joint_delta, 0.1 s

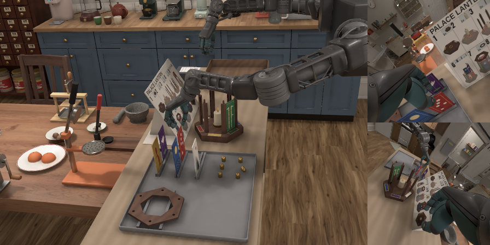R joints 70 68 -68 79 -68 69 124, 574 -410 295, 0 0 -100, 50 87 0, 28, tips 15 26 124, 24 68 125, 6 69 125, -10 41 66. L joints 75 29 -89 75 53 -57 51, 675 123 179, -6 1 -100, -99 10 6, 19, tips 15 -30 124, 21 -64 125, 4 -64 125, -13 -65 122. Torso joints 513. Base. Camera 435 1578 988, 13 -87 -48, -99 -11 -7

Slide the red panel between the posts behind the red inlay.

R500500500500500500500499t500500500i500500500m500499499r500500500 L497500499499497503502501t500500500i500499500m500500500r500500500 B500500500
